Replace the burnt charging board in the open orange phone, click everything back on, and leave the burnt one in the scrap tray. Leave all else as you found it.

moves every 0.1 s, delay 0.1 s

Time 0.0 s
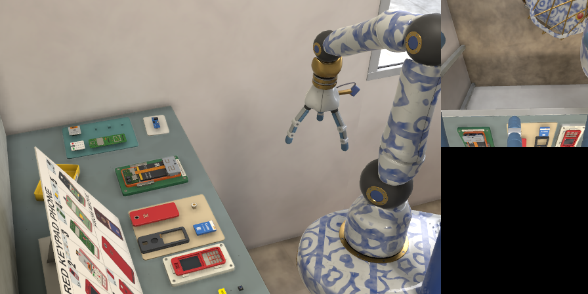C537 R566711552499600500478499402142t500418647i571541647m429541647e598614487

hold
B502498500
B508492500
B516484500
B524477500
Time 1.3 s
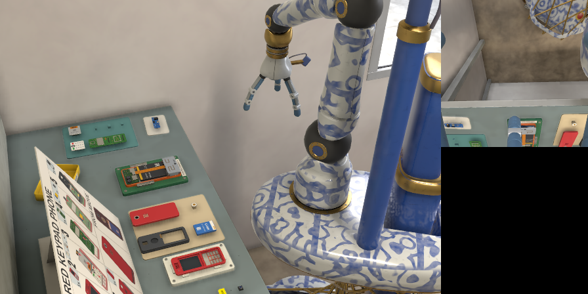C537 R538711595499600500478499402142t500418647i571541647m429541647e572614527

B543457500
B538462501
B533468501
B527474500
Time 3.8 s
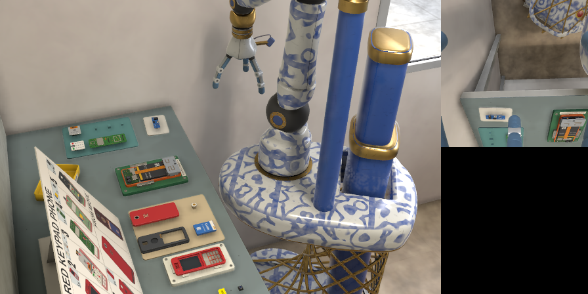C537 R516712620500600500477500403134t500424647i565538647m435538647e553614557

R475505467500503500500t500508500i491495500m509495500
R471506463500503500500t500506500i491495500m509495500
R470507461499503501500t500505500i491495500m509495500
R470507461499504501500t500506500i497498500m503498500
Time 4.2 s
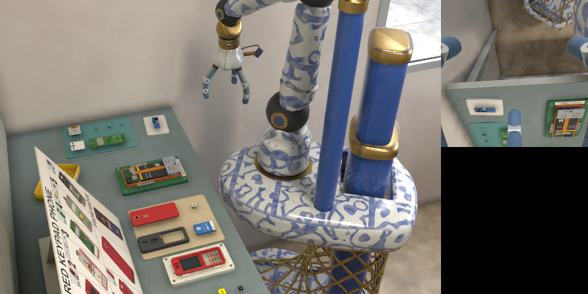C537 R505714606500600501472501404111t500435647i554531647m446531647e555614555

R470506460499504501500t500507500i497498500m503498500
R469506460499503501500t500499500i496498500m504498500
R469507460499503501500t500510500i480489498m520489498
R469507460499503500500t500500499i499499500m501499500
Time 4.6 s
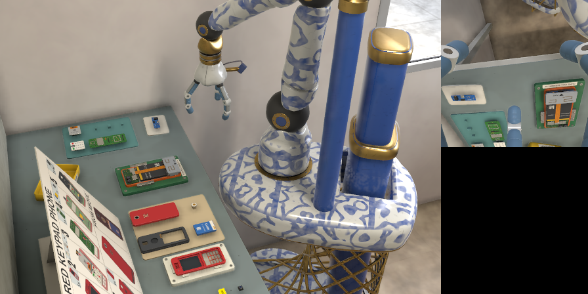C537 R492717589500600500467500406100t500439647i550528647m450528647e552614556

R469507460499504500500t500504500i497498500m503498500
R470506461499504501500t500499499i509505500m491505500
R472506464499503501500
R475505468499503501500
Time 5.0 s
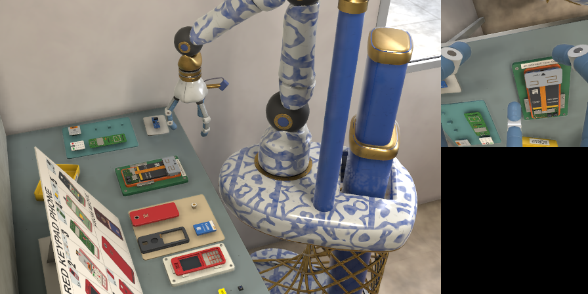C537 R479720573501600501462501408092t500443647i546526647m454526647e543613557

R480504475499503501500
R486503482499502501500
R492502490
hold
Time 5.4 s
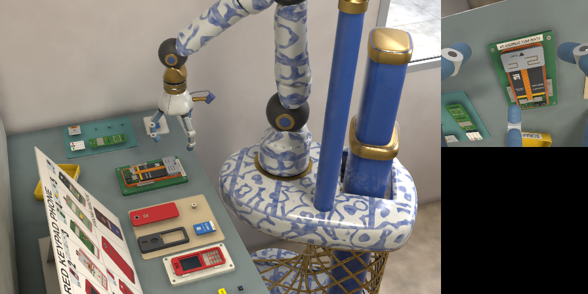C537 R472722563500600501459501409097t500444646i549528646m451528646e538614558

hold
hold
R500501501500505500500t500499500i501501500m499501500
R500504500500510500500
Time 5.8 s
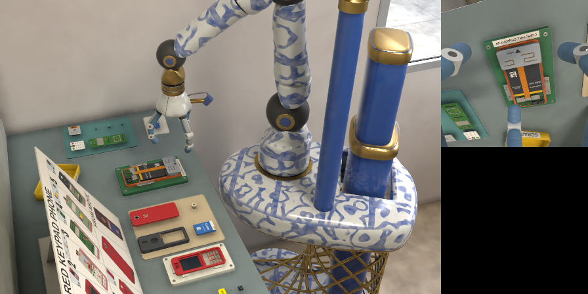C537 R471722563500600500458500409097t500444646i549528646m451528646e538614558

R500506500500513500500
R500508499500516500500
R501510499499517500500
R501511499499517500500
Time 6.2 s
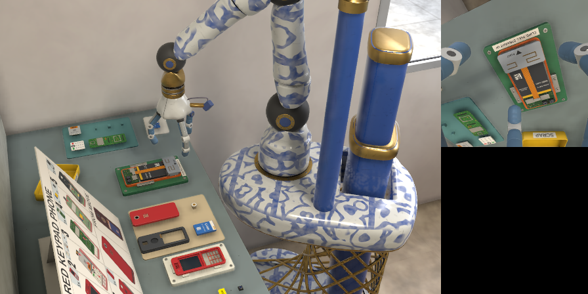C537 R471724563500600500442500418098t500443646i550529646m450529646e536614558

R501511500500518500500
R500511499500518500500
R500511499500517500500
R500511499500517500500
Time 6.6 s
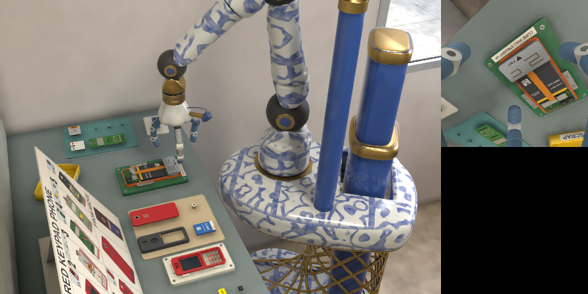C537 R471729562500600500423500436098t500443646i550529646m450529646e533614559

R501510499500517500500
R501508500500517500500
R500505500500515500500
R500504500500511500500
